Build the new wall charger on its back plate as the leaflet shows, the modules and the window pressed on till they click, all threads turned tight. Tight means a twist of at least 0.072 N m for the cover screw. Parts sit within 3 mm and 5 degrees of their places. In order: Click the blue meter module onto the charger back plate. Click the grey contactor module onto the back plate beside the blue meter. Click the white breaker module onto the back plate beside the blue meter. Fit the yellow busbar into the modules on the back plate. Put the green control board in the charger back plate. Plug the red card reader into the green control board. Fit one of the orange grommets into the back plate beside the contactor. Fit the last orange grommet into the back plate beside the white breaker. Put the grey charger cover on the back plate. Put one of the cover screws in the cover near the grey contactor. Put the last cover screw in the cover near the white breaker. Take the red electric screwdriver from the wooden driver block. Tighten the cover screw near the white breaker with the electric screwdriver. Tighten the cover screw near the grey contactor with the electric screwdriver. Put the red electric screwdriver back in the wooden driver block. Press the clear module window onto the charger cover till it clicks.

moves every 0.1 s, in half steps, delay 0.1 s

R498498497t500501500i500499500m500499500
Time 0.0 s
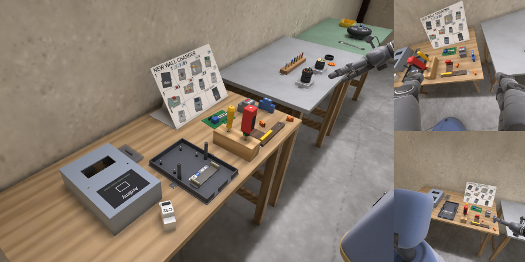C537 R642623506432568528563534569152t500408677i515590678m485590678e800602476

R493500498t500509500i500491500m500491500
R484504500500500497500t500512500i500488500m500488500
R467514506503498495500t500511500i500489500m500489500
R446526515504498492500t500509499i500490499m500490499
R430538524504498489500t500507500i500489500m500489500
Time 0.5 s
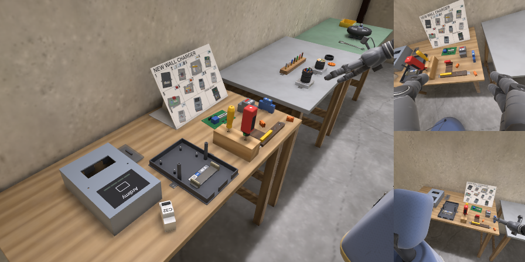C537 R636626508434569528563532571132t500422677i515576679m485576679e792604484

R416546533504496486500t500506500i500489500m500489500
R414550540506496485500t500506500i500489500m500489500e406502569
R416552548506496485500t500507500i500489500m500489500e409488559
R421552555506496485500t500507500i500489500m500489500e417478550
R426554558508498484500t500508500i500489500m500489500
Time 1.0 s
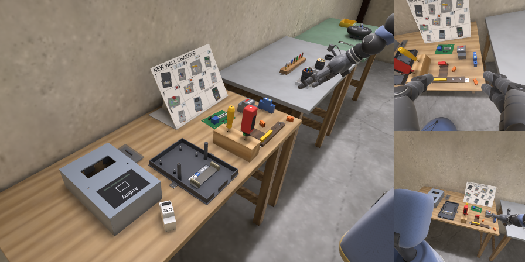C537 R615640520442576528564521574105t500432677i515559678m485559678e767603502

R432556566508498484500t500508500i500489500m500489500
R434558572508498484500t500509500i500488500m500488500
R442554579506498485500t500509500i500488500m500488500
R449552581507498487500t500509500i500488500m500488500e439460523
R459552578507498487500t500509500i500488500m500488500
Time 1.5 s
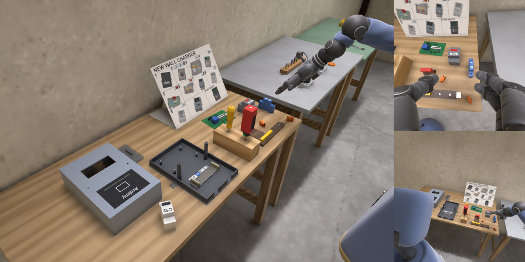C537 R599656540453583530564508577075t500445677i515542678m485542678e745602512

R469548573509498488500t500511500i500488500m500488500
R476548560505500491500t500511500i500494500m500494500
R486542544505500493500t500512500i500494500m500494500
R494528525t500512500
R499518508t500501500i500498500m500498500
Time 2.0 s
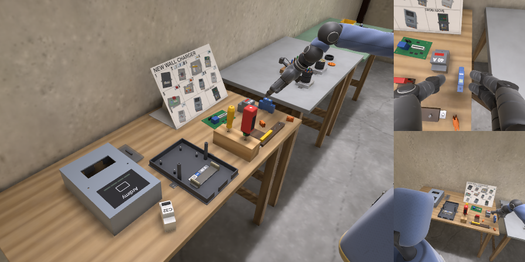C537 R593668554459585533563500578047t500461677i515531678m485531678e735603515

R500506500t500510498i500491498m500491498
Rt500505500i500499500m500499500
R499498498t500511497i500494498m500494498
Rt500519494i500489496m500489496
Rt500500501i500503500m500503500
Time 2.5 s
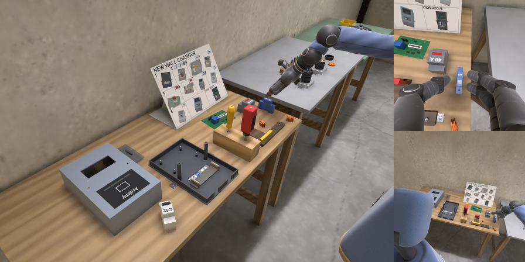C537 R593669555458585533563500578032t500471675i515525677m485525677e735603515

Rt500495502i500506502m500506502
hold
R499494496
hold
R499494496
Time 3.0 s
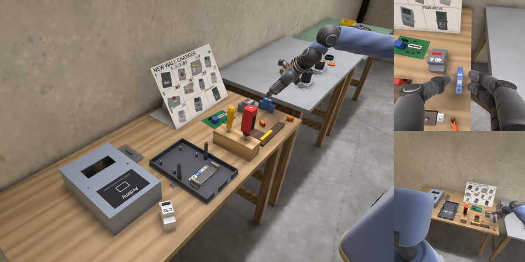C537 R593669555458585534563500578037t500470676i515529678m485529678e736603515

hold
hold
R499504498
R497512500
R497524502
R497534502500502500500
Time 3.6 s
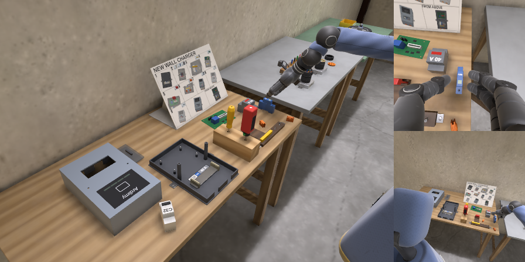C537 R593672555458585534563500578037t500469676i515529678m485529678e735605515

R497542502
R494540502
R495534504
R496526501
R496516498
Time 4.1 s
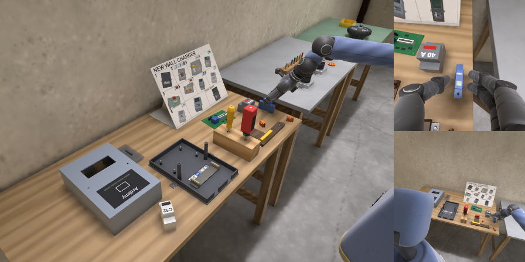C537 R592682557459585534564500577037t500469676i515529678m485529678e735610515

R498506497
hold
hold
R499498498
hold
hold
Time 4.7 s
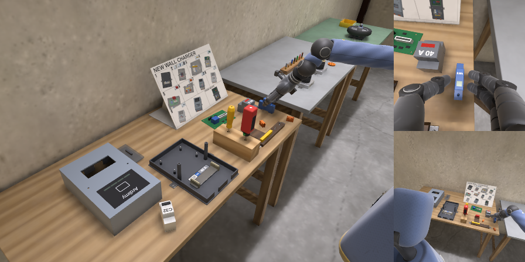C537 R592683557459585534564500577037t500469676i515529678m485529678e735611515

hold
Rt500508500i500491500m500491500
Rt500511500i500488500m500488500
Rt500511501i500487500m500487500
Rt500502499i500497499m500497499
Rt500513495i500489496m500489496
Rt500525488i500481492m500481492
